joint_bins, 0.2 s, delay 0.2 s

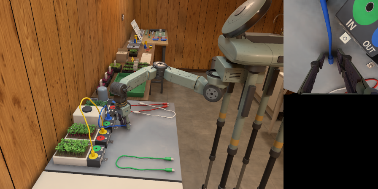R joints 30 98 -91 91 -78 98 17, 729 121 22, -13 -11 -99, 68 -73 -1, 34. Torso joints 619. Base. Camera 560 1157 751, 7 -89 -45, -100 -9 2

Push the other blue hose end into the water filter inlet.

128 128 128 128 128 128 128 0 128 128 128 128
